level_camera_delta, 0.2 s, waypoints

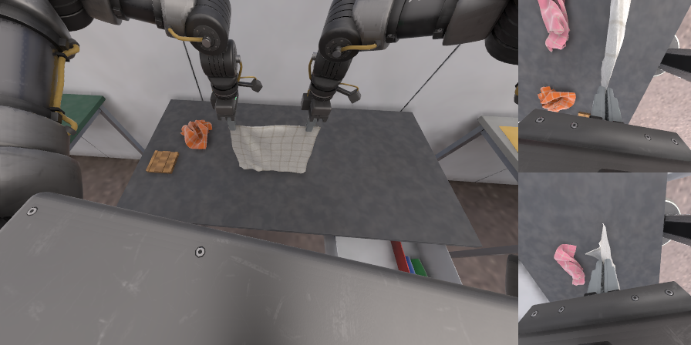R 166 420 417, 0 100 0, -6 0 -100, 2. L -88 420 422, 1 100 0, -5 0 -100, 2. Base. Head 12 60. Camera 1524, 0 87 50, 100 0 0

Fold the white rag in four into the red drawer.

R498497527501483500498 L500497489500483500498 B500500501
